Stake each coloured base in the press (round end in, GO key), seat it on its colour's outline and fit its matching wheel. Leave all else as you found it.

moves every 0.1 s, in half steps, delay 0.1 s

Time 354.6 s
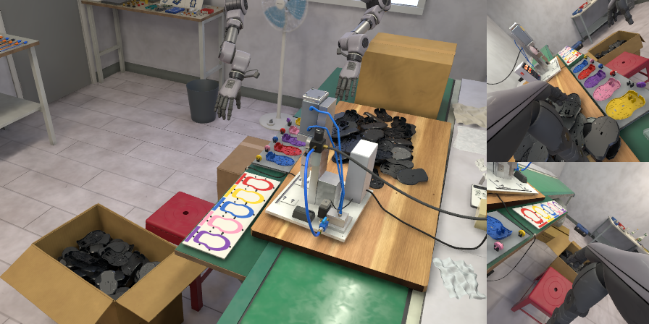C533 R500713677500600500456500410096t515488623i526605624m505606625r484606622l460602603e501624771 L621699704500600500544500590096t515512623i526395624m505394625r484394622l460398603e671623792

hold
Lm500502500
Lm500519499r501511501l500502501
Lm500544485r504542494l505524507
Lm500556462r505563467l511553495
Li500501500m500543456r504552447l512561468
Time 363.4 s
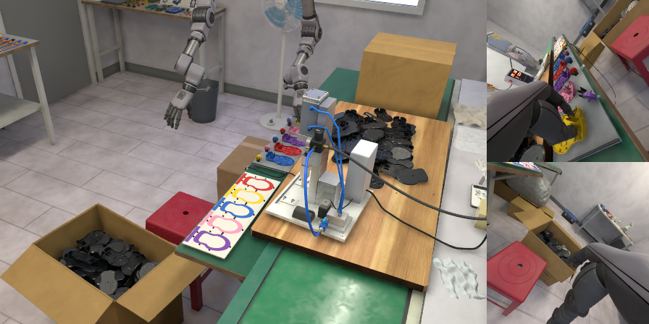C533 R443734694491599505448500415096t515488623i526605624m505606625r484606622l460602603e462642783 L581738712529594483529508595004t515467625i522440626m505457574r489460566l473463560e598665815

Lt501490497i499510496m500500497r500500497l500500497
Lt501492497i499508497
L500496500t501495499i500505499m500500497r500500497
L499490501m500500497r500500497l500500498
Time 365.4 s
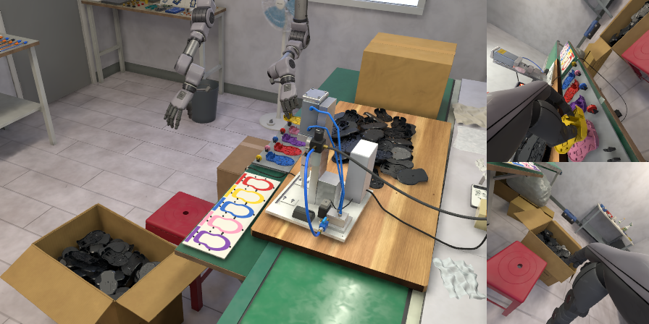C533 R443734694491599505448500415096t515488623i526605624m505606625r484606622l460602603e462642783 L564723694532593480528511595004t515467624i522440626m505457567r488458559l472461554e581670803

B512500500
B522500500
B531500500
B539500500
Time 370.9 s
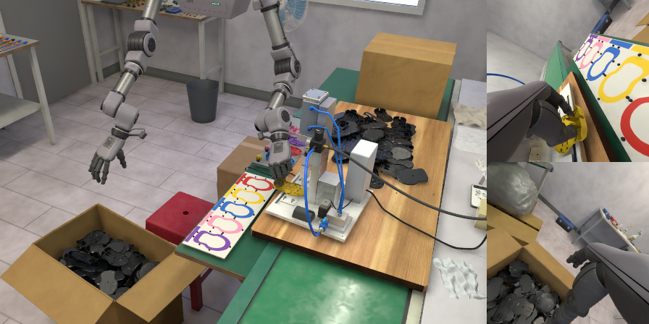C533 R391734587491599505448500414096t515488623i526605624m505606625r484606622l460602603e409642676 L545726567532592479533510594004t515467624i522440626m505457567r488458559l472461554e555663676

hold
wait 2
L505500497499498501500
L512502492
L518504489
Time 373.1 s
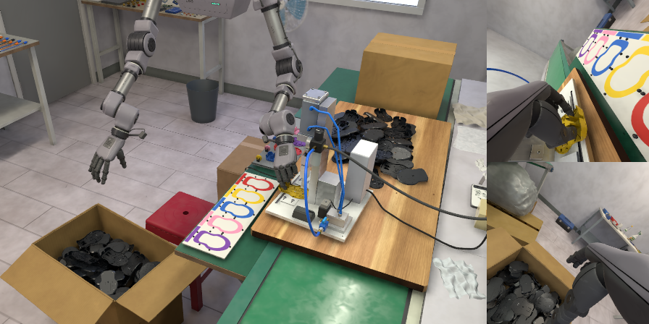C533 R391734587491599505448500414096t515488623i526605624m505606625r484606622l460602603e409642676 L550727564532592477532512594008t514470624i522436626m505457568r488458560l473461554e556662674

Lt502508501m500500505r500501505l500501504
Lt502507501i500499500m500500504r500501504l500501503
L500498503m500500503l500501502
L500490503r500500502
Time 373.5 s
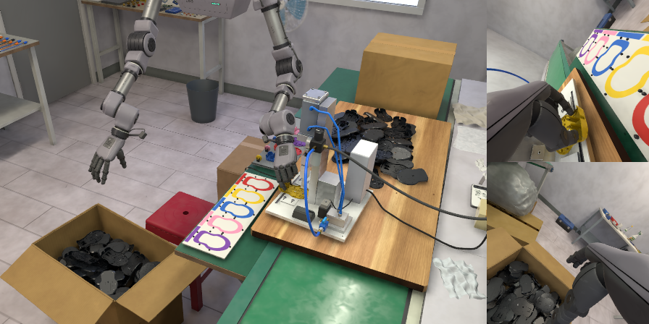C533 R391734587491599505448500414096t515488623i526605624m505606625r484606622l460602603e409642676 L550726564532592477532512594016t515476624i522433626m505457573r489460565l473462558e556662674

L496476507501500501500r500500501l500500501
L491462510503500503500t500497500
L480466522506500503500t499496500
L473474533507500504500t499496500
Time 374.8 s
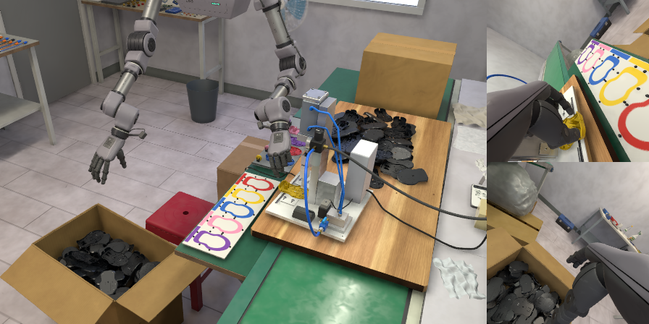C533 R391734587491599505448500414096t515488623i526605624m505606625r484606622l460602603e409642676 L544718571529594482532508595014t531468625i523421627m505456583r489461569l473463560e560661679

Lt537443461i506442476m500403531r494423548l492457544
Lt503442456i505460474m500401497r492402519l484421524
Lt490462471r493421489l484422498
Lt489483488i501494495m500487492l491460488
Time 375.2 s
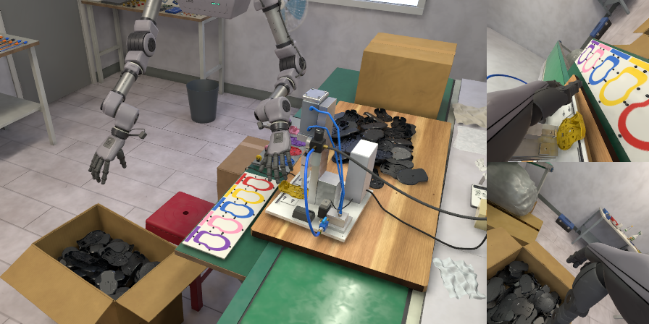C533 R391734587491599505448500414096t515488623i526605624m505606625r484606622l460602603e409642676 L544718571529594482532508595030t563402578i530360600m505353608r481369610l459393598e560661679

Lt493497500i500504504m500508506r499490492l498492494
Lt494506509i498514513m500550521r502522513l501506505
Lt489514514i498519515m500594497r507577512l509543513
Lt481520515i497523515m500594457r509601474l516575489
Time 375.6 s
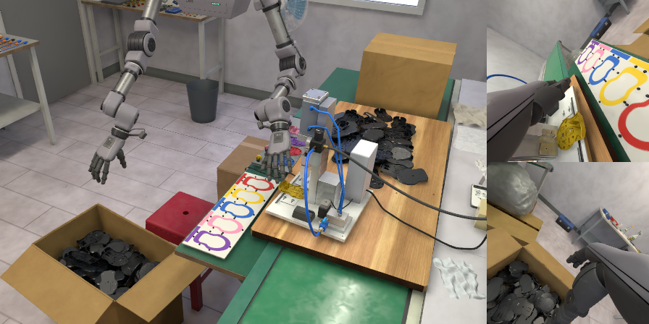C533 R391734587491599505448500414096t515488623i526605624m505606625r484606622l460602603e409642676 L544718571529594482532508595003t554404584i529371610m505401626r483387618l459394599e560661679

Lt481516510i498515509m500560442r506575441l514571460
Lt485511505l507539454
Li499506503l501508472
Lt497503501m500500493
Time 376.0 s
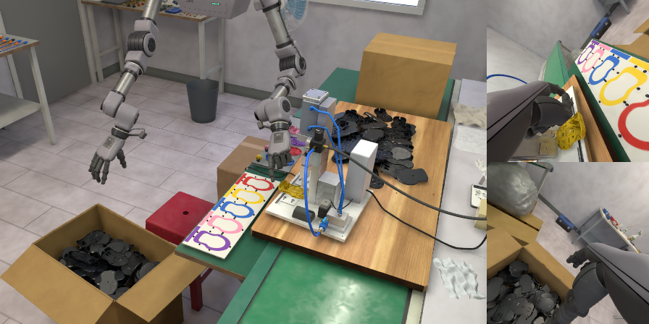C533 R391734587491599505448500414096t515488623i526605624m505606625r484606622l460602603e409642676 L544718571529594482532508595000t534420594i527387620m505461569r489462560l473465560e560661679

L500500500500498500500t499501500m500499495r500500498l500499495
L504502504499496501500t499501500
L512504508496492504500
L526508518490482508500
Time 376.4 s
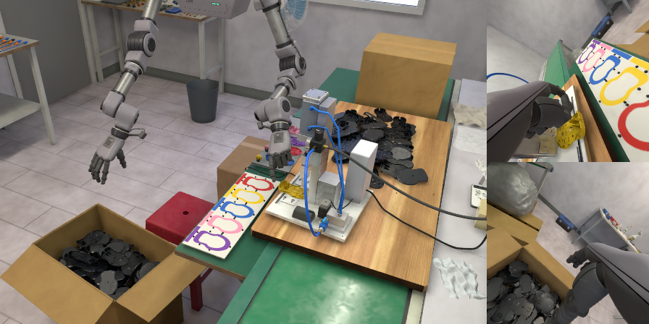C533 R391734587491599505448500414096t515488623i526605624m505606625r484606622l460602603e409642676 L545718572528594482528509595000t533422594i526390621m505460564r489462559l473464555e561661680

L537510528485474511500
L543512533484472512500
L546514533482470514500
L544514532481470512500
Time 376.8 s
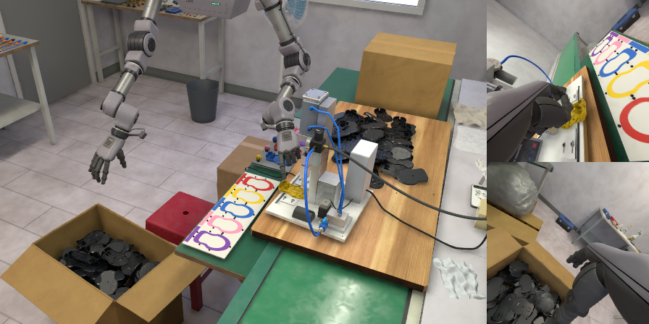C533 R391734587491599505448500414096t515488623i526605624m505606625r484606622l460602603e409642676 L554721578525594477507522597000t533422594i526390621m505460564r489462558l473464555e567659688

L543514533481470512500
L544514534482468514500
L546514533481468515500
L544512532481470515500
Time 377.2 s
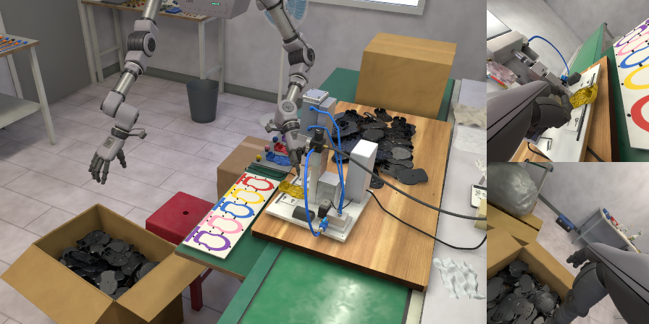C533 R391734587491599505448500414096t515488623i526605624m505606625r484606622l460602603e409642676 L563724585522593469483535592000t533422594i526390621m505460564r489462558l473464555e571656694

L544514532482468514500
L547516523484468512500
L547518507484470509500
L553522477483472501500
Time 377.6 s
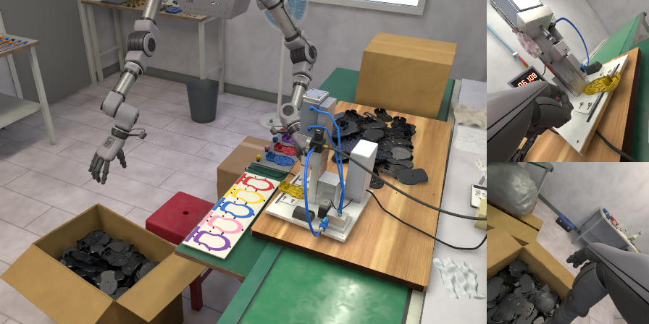C533 R391734587491599505448500414096t515488623i526605624m505606625r484606622l460602603e409642676 L573727589522590462460543581000t533422594i526390621m505460564r489462558l473464555e573655695

L555528447484474497500
L552528434487476494500
L553526435488480492500
L547518451494486495500
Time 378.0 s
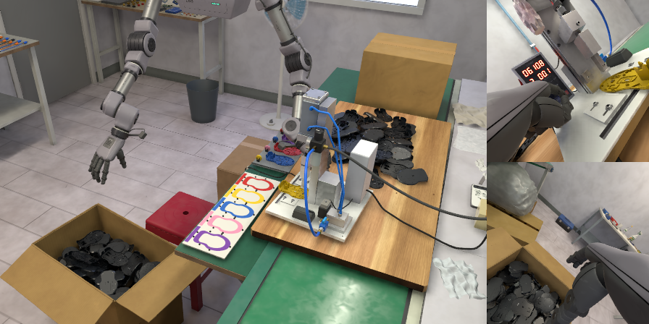C533 R391734587491599505448500414096t515488623i526605624m505606625r484606622l460602603e409642676 L585733577532585458449553567000t533422594i526390621m505460564r489462558l473464555e564660680

L541508467497492497500
L532502480
L521500489
L510500495
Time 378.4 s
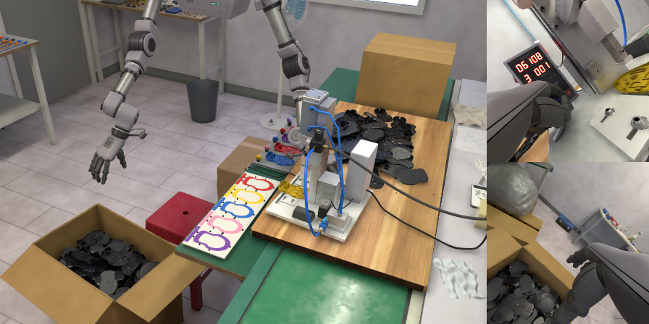C533 R391734587491599505448500414096t515488623i526605624m505606625r484606622l460602603e409642676 L592734571535584458447555565000t533422594i526391622m505460564r489462558l473464555e563659672

L500500500
L485500511501500501500i500498499
L466496523503502503500
L444484538510508507500
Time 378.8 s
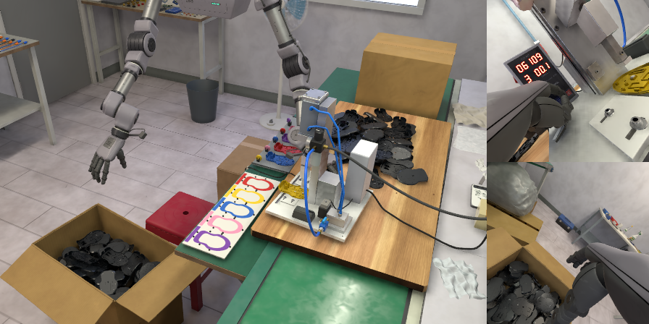C533 R391734587491599505448500414096t515488623i526605624m505606625r484606622l460602603e409642676 L588733574534584458447554566000t533422594i526390621m505460564r489462558l473464555e563660676

L430472550518514510500
L424462558522520512500
L424462558522520514500i500501500
L422460557522520514500
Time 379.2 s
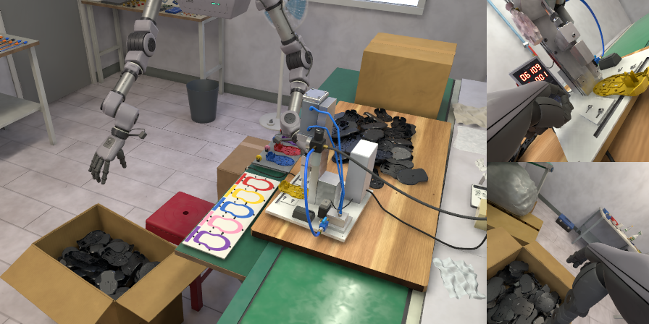C533 R391734587491599505448500414096t515488623i526605624m505606625r484606622l460602603e409642676 L573726586521592467452539579000t533422594i526390621m505460564r489462558l473464555e569657692

L425462554522520514500
L445472540518516510500
L467482522510510507500
L485492508
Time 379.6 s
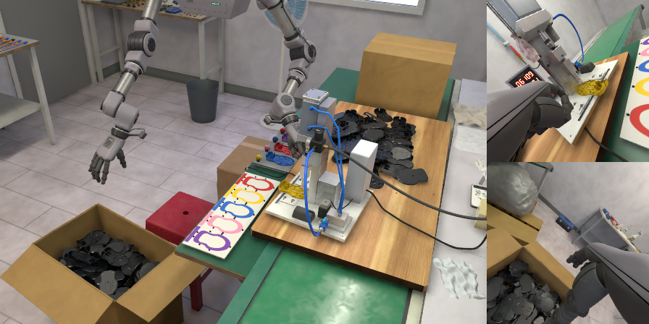C533 R391734587491599505448500414096t515488623i526605624m505606625r484606622l460602603e409642676 L560720595511597477459525588000t533422594i526390621m505460564r489462558l473464555e573654700

hold
hold
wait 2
Lt500506508i500500501
Lt497527524i500502502m500499503r500500501
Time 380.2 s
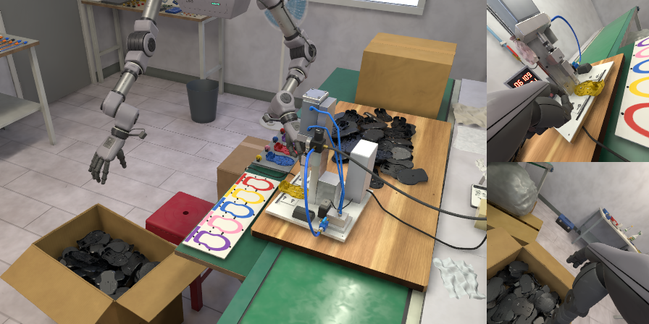C533 R391734587491599505448500414096t515488623i526605624m505606625r484606622l460602603e409642676 L560720595510597478459525588000t533423595i526390621m505460564r489462558l473464555e573654700

Lt490564532i500504503m500499505r500499504l500499501
Lt487576523i500505503m500497508r500499505l500499503
Lt485565507m500498506r500499505l500499504
Lt490538496m500498505r500498504l500499504
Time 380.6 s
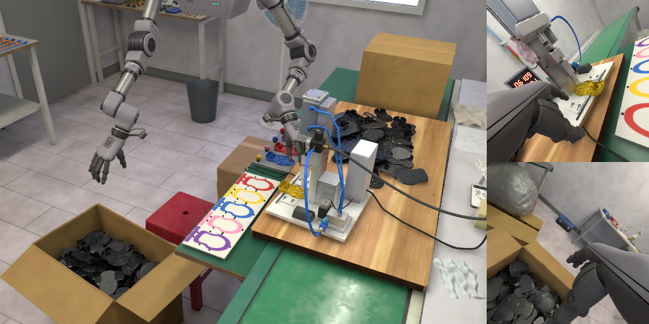C533 R391734587491599505448500414096t515488623i526605624m505606625r484606622l460602603e409642676 L560720595510597478459525588055t521496627i526394624m505458571r489462563l473463557e573654700

Lm500499503
Lr500499502
Lt499495501i500502501
L500498497501502499500t500491501i500505501
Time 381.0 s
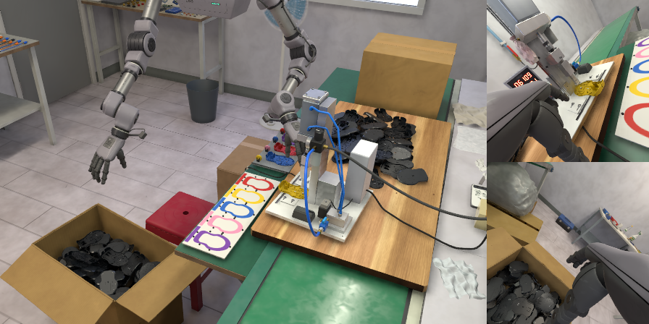C533 R391734587491599505448500414096t515488623i526605624m505606625r484606622l460602603e409642676 L560720595510597478459525588070t515511623i526395625m505457574r489460566l473462560e573654700

L497498492503506497500t500488501i499508501
L489498479503512494500t500488500i499509500
L484496470505520491500t500489500i500506499
L478496462508526488500t500489500
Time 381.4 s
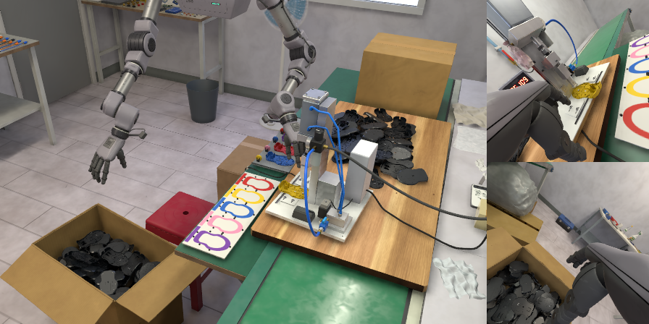C533 R391734587491599505448500414096t515488623i526605624m505606625r484606622l460602603e409642676 L558720591512597479468524592049t515496624i525408627m505457574r489460566l473462560e572655697

L476494455509530484500t500489500i500504499
L475494456509530484500t500488500i500507499
L475494456508532485500t500489500i499510500
L476496455508532485500t500491500i499511500
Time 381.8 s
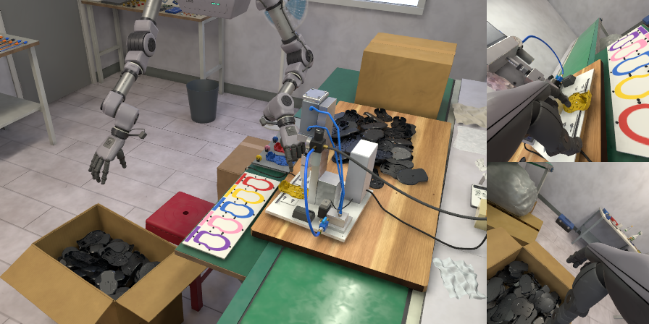C533 R391734587491599505448500414096t515488623i526605624m505606625r484606622l460602603e409642676 L553719582519596482493520598032t515483624i524415625m505457574r489460566l473462560e568658690

L476496455509532484500t500494500i499511500
L475494456509530484500t500501500i499511500
L475494456509530484500t499500500i500505500
L478496459509528487500t500499500i500505500
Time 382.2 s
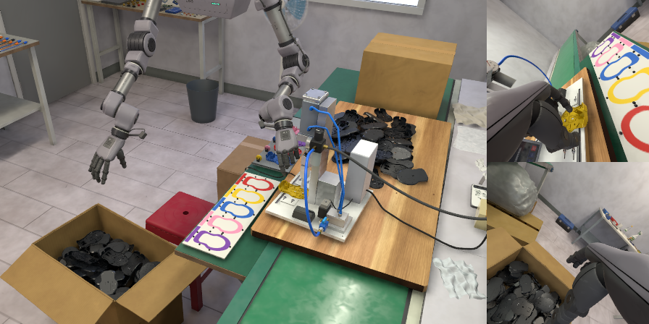C533 R391734587491599505448500414096t515488623i526605624m505606625r484606622l460602603e409642676 L548718572526595483517513598022t515479624i523428626m505457574r489460566l473462560e562661681

L481496464507526490500t500495499i499505499r500500499
L489496477504518493500t502482496i499518495m500500497r500500498l500500498
L494498489501508496500t500499500i500501500m500499500r500499500l500500499
Lt500492498i499508498m500500499r500500499l500500499
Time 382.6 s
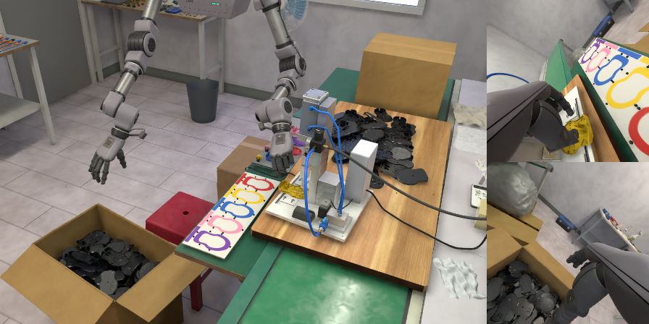C533 R391734587491599505448500414096t515488623i526605624m505606625r484606622l460602603e409642676 L545717567529594483531508595005t516468622i522440623m505457573r489460565l473462558e559661675

L500500500t499509502i501491503m500500502r500500501l500500501
hold
Lm500500501
L503504497t500499500i500501500
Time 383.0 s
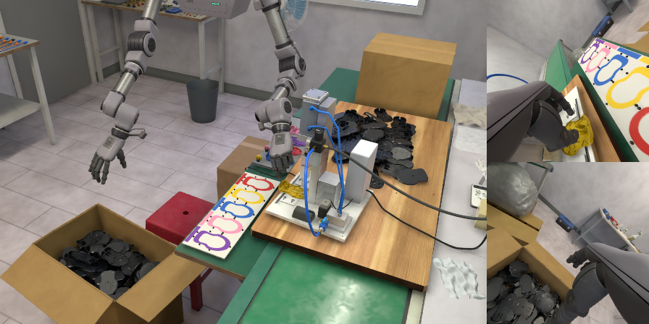C533 R391734587491599505448500414096t515488623i526605624m505606625r484606622l460602603e409642676 L545717567529594483531508595017t515476624i522431626m505457574r489460566l473462559e559661675

L515524489501502499500t500494500i499506500
L527544482
L523546486i500505500
L514536494t500496500i499506500
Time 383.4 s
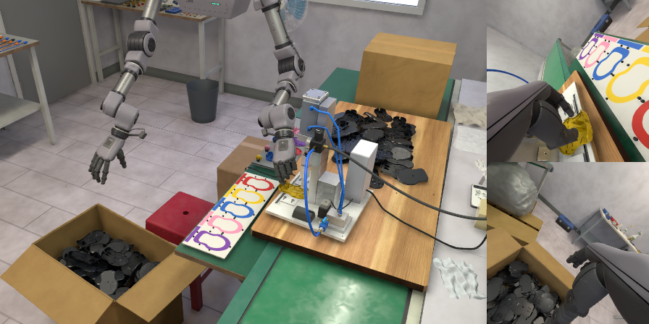C533 R391734587491599505448500414096t515488623i526605624m505606625r484606622l460602603e409642676 L549724564530594483532507595009t515470624i522437626m505457574r489460566l473462559e558661672

L504522498i499506500
Lt500497500i499506500
Lt500499500i500503499
Lt501494498i500505497m500500499r500500499l500500499
Lt501489497i499509496m500500497r500500497l500500497
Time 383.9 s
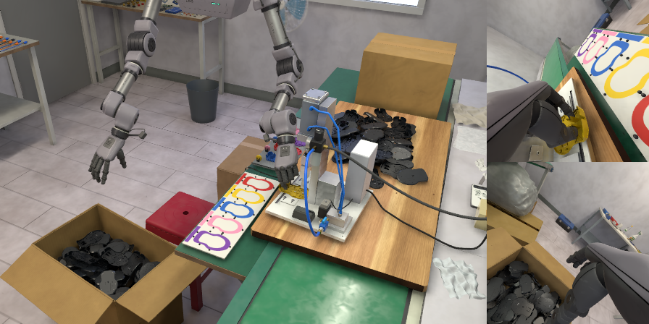C533 R391734587491599505448500414096t515488623i526605624m505606625r484606622l460602603e409642676 L550727563530594483532507595005t515470625i521442626m505457574r489460566l473462559e556662671

Lt501492497i499507497
L497498503t501496499i500504499m500500497r500500497
L492496506497498500500m500500497r500500497l500500498
L478494513494494497500m500500497
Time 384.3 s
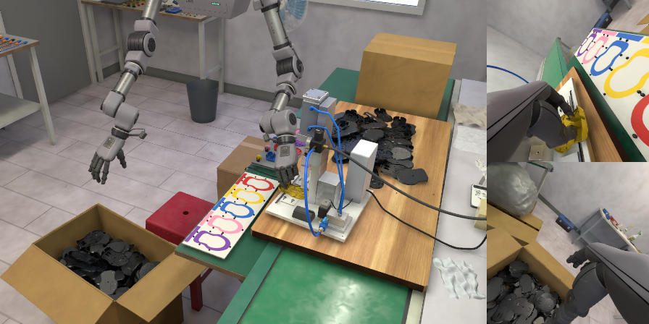C533 R391734587491599505448500414096t515488623i526605624m505606625r484606622l460602603e409642676 L549726564530594483531508595004t515468624i521442625m505456571r489460562l473462556e556662672

L462490522494494497500m500500497r500499498l500499498
L442488531496496499500
L430490536499496499500
L412496529499496499500
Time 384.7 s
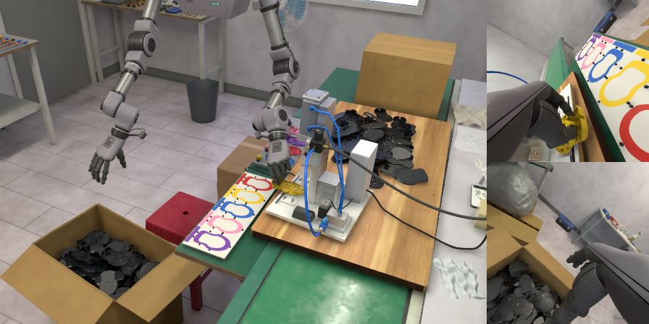C533 R391734587491599505448500414096t515488623i526605624m505606625r484606622l460602603e409642676 L540724569532593480528511595005t515469624i521441626m505456568r488459560l473461554e549666679

L403504515500494500500
L398510503500492500500
L399516495500492500500
L416522495500494500500
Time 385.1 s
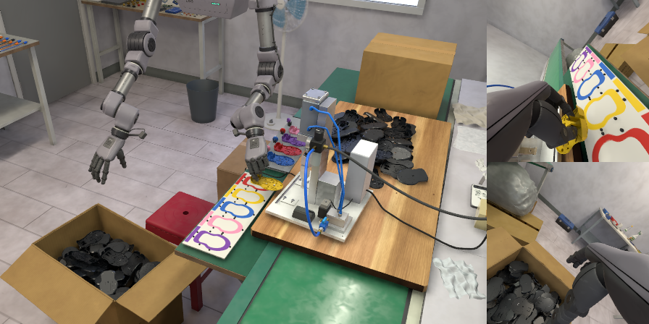C533 R391734587491599505448500414096t515488623i526605624m505606625r484606622l460602603e409642676 L520725572533592482523511597005t515469624i521441626m505456568r488459560l473461554e530669680

L439528496
L469534499500498500500
L489534501
L500526500
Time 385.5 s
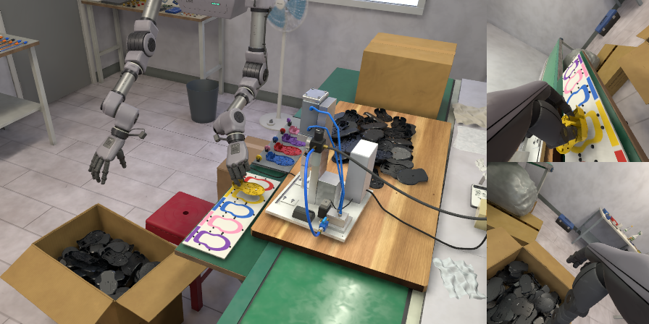C533 R391734587491599505448500414096t515488623i526605624m505606625r484606622l460602603e409642676 L508732571534592483520510597005t515469624i521441626m505456568r488459560l473461554e522669677

L501512499
L501504499
hold
hold
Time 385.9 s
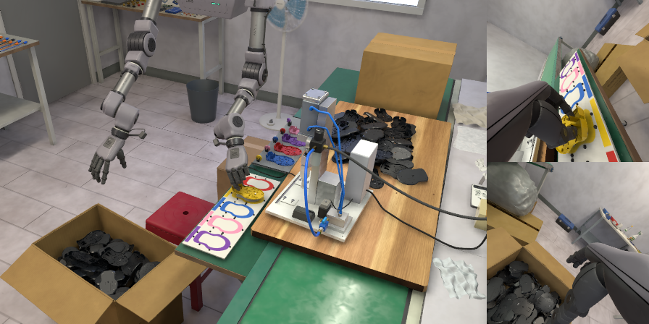C533 R391734587491599505448500414096t515488623i526605624m505606625r484606622l460602603e409642676 L508734571534593483520511597005t515469624i521441626m505456568r488459560l473461554e522669676

hold
hold
L500502500500502500500
L499506501501504499500
L500510503500506497500
